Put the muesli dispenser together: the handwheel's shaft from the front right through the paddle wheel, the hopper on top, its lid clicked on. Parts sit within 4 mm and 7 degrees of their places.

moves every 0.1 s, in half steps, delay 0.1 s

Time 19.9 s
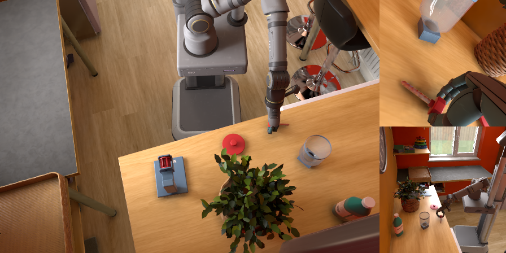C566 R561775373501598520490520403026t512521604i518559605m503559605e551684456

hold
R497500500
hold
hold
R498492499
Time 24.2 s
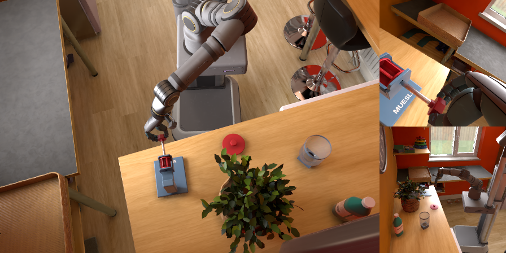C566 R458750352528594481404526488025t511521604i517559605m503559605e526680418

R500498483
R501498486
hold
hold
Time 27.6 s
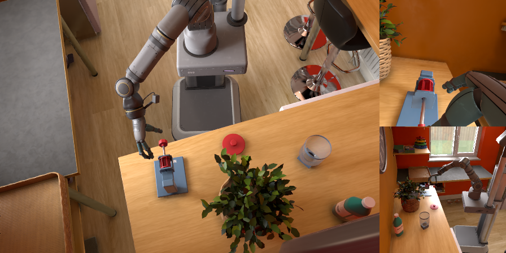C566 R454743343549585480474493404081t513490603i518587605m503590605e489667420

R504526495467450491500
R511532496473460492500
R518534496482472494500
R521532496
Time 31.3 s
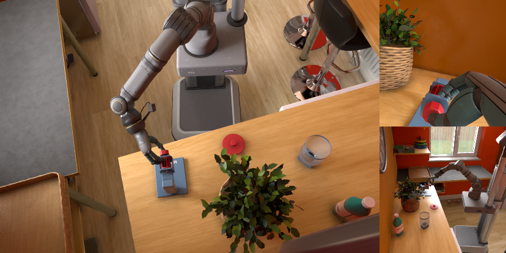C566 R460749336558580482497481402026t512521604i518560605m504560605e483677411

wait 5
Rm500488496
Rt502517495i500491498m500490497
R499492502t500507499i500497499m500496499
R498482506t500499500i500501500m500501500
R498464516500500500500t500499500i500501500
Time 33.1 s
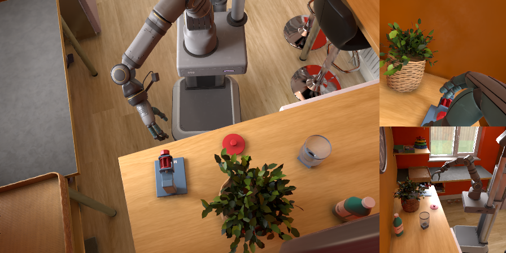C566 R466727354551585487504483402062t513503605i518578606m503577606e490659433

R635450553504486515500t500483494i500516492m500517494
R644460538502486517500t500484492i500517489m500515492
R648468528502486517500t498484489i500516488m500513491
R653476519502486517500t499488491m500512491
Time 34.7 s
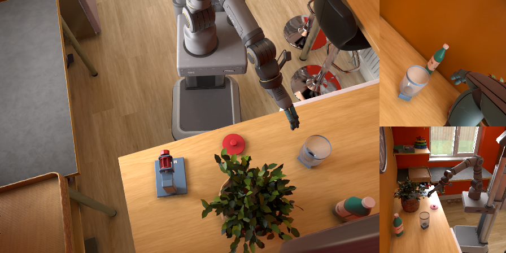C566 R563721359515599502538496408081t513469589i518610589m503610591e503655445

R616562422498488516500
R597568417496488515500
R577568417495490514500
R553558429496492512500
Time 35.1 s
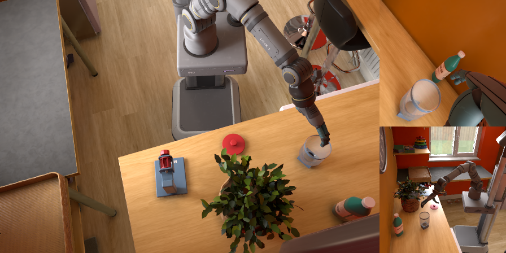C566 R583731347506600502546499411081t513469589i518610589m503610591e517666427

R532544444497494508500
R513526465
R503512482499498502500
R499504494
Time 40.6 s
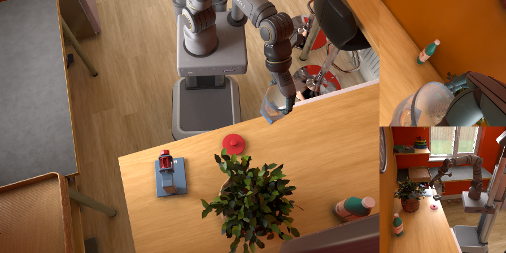C566 R550697359494600507533508406079t512489603i518582606m503580605e503655447

R346460495503516502500
R346468490503516502500
R343476483503518502500t499512502
R344484476503518500500
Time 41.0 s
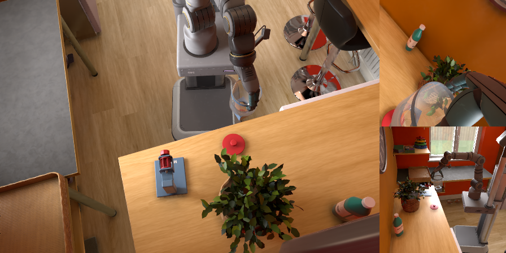C566 R526690359494599509525510404079t512489603i518582606m503580605e497654453

R346494470503518500500
R346502462503518500500
R349510455503518500500
R353520446501520498500
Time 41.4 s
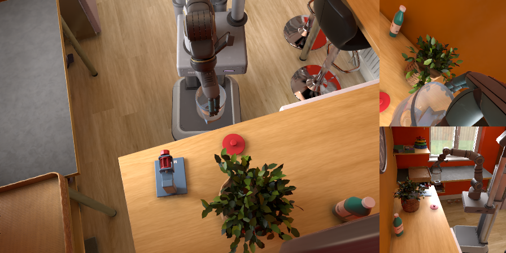C566 R500688354495599511515512402079t513489603i518582606m503580605e495654451

R359532438501520498500
R372544427501520498500e490530406
R385552420501520498500
R408558416500518497500
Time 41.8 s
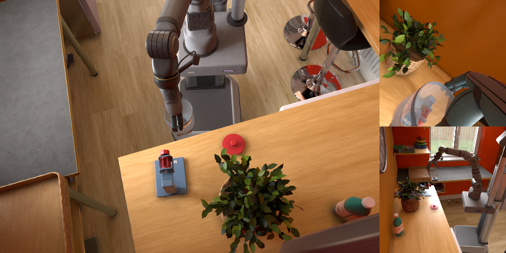C566 R477693345498599513504513401079t513489603i518582606m503580605e494657439

R428560416500516497500
R452556424500514497500
R471550436500512497500
R485540449500510497500
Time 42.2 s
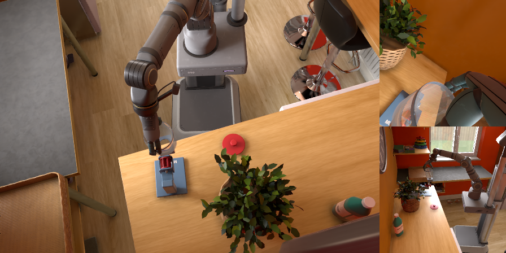C566 R464702331501599514495514401079t513489603i518582606m503580605e490665422

R494532461501508498500
R497524470500506500500
R500516480500504500500
R501508488
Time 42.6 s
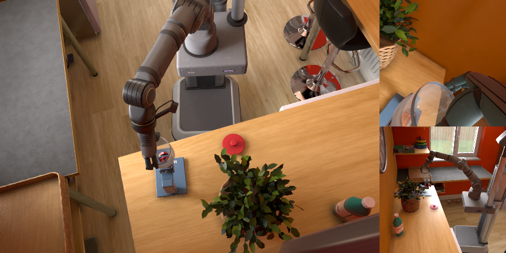C566 R462708324503599514490514402079t513489603i518582606m503580605e488671415

R501502496
hold
hold
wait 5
R501500498502504507500
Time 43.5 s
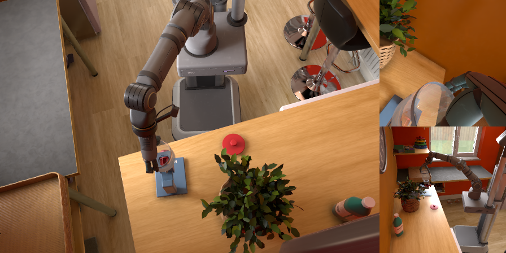C566 R462710322503599514489514402079t513489603i518582606m503580605e488673414

R501500496506506512500
R502508494506506512500
R500514497
R498518499
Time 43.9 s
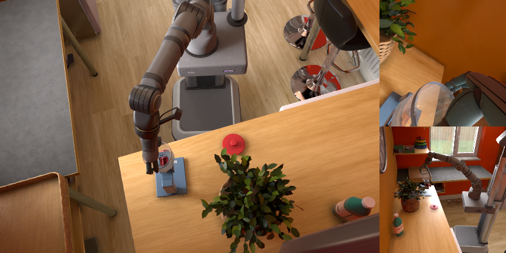C566 R463710321498599516486516402079t513489603i518582606m503580605e489674413

R499518502i499486502
R499514502
R499510502
R499506504
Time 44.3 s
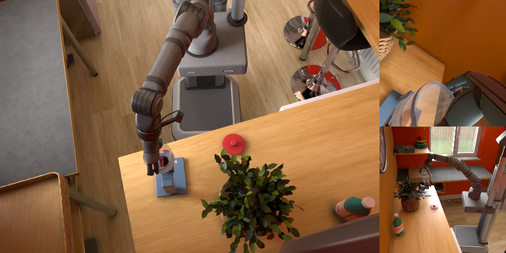C566 R462714322497599517485516402079t513489603i518582606m503580605e490673413

R499502504
R500502507
R500500507
R498500509496500499500
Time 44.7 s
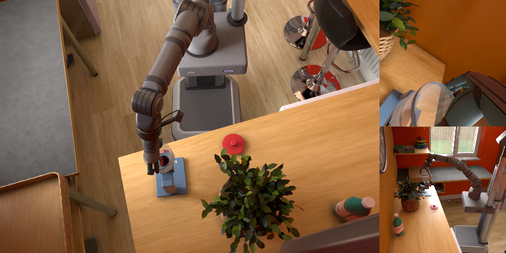C566 R462714322497599517485516402079t513489603i517582606m503580605e491673414

R498500513491500498500
R497502518486500499500
R497504520484500498500
R497506520484500498500
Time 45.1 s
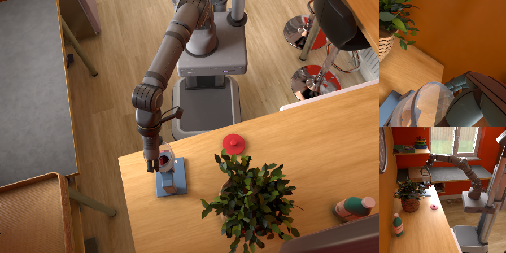C566 R462715324498599511486511402079t513489603i517582606m503580605e492669417

R498508519486500499500
R499508514490500500500
R500508507
hold
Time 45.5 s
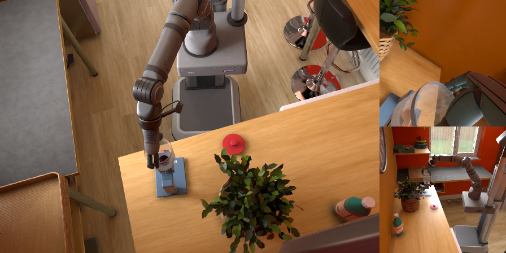C566 R462716327498600503486503401079t513489603i517582606m503580605e492664424

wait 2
R498498499500500500500t499509502i500490502m500490500
R498494499t500503501i500496501m500497500
R498488499t500499500i499500500m500501500
R499480502i499500500m500502500
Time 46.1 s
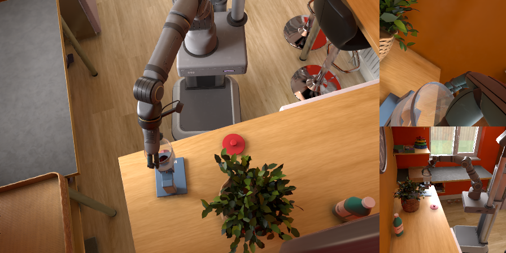C566 R462716327498600503486503401081t513487602i518583606m503580606e492664424

R499464512498504499500t500501500i500501500m500502500
R499452524498506496500t500501500i500501500m500503500
R505444551495514494500t500497499i500505498m500507500
R514444578494522491500t500494497i500511495m500513497
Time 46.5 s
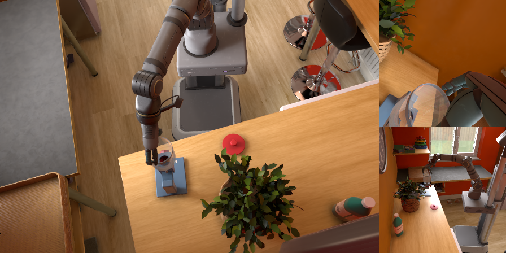C566 R462710329499600502484502401081t513486602i517585606m503583606e493663426

R534458602491532488500t500496497m500511496
R551476615492538487500t500500499i501507496
R574502615495544486500i501504497
R593524607498546486500t500502501i501504498
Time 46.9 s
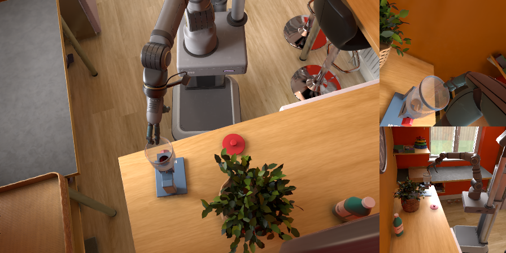C566 R468704345505600497466499406081t513482599i517591603m503595602e494655444

R607544590498548489500
R614558575500550490500
R617574557502552494500
R617584544505556494500
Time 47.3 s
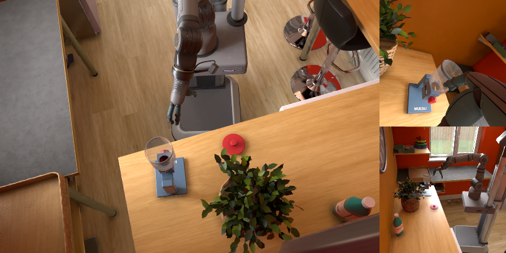C566 R485711360511599494442501419081t513483600i518592603m503595602e491653463

R613596529505558496500
R608604516507560498500
R600614500507560500500
R592620487509562502500
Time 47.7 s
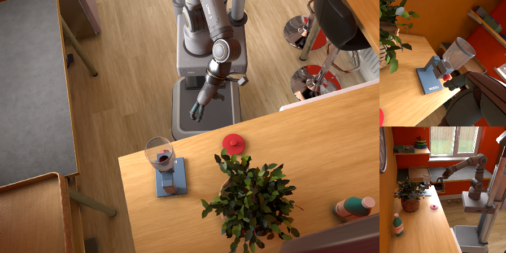C566 R504727365510599493419504441081t513483600i518592603m503595602e495653458

R583626472509564504500
R573628462511564506500
R559624454510562507500
R545614453508556509500
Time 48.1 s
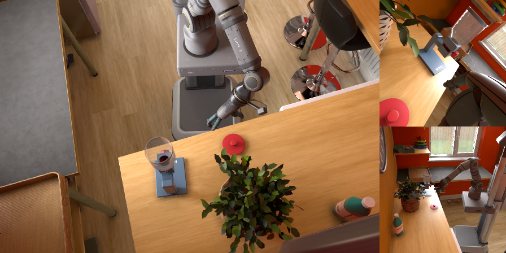C566 R518747361505600496404504474081t513483600i518592603m503595602e507659435

R528590459507544508500
R518566469505532506500
R509538482
hold
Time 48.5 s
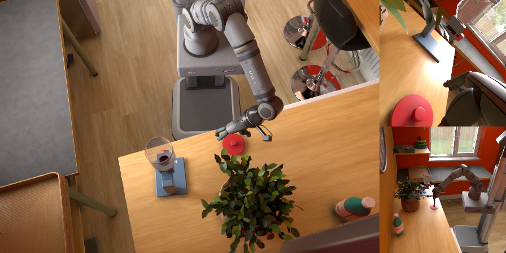C566 R523762354500600500400500499081t513483600i518592603m503595602e517673418

hold
hold
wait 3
R496498499
hold
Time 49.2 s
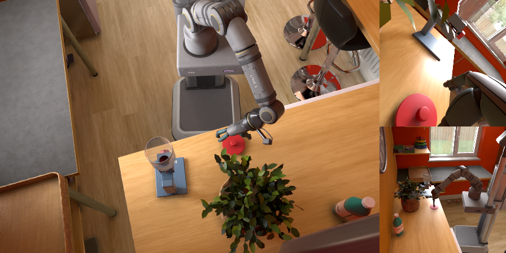C566 R523763354500600500400500501081t513483600i518592603m503595602e518676416

hold
R498498499
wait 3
R498512499t500506503i500492502m500495503
R498526499t500512504i500487502m500490503
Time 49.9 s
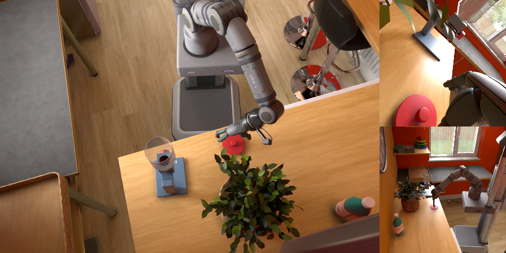C566 R523763354500600500400500500081t513483600i518592603m503595602e518676416

R498546499t500512504i500487501m500489503
R500558497t500509502i500491499m500490501
R498554499i500491500m500489501
R498540499t500503500i500490500m500488500
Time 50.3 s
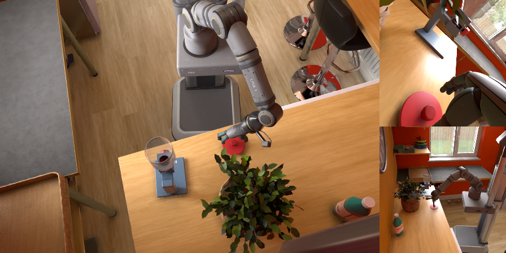C566 R523769353500600500400500501072t513495604i518576605m503584605e519679414

R499522502t500504500i500495500m500488500
R500510500t500509500i500496500m500490500
Rt500512500i500498500m500495500
Rt500508500i500499500m500499500
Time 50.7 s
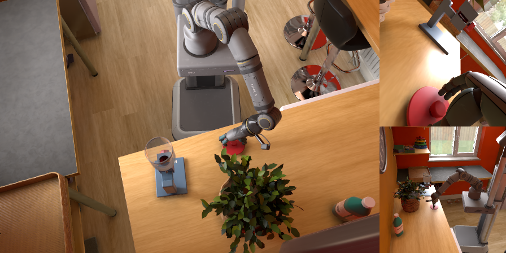C566 R523774353500600500400500500055t513501605i518568606m503569605e520681412

Ri500495499m500497499
Ri500499500m500498500
Rt500506500i500495500m500493500
Rt500511500i500491500m500489500
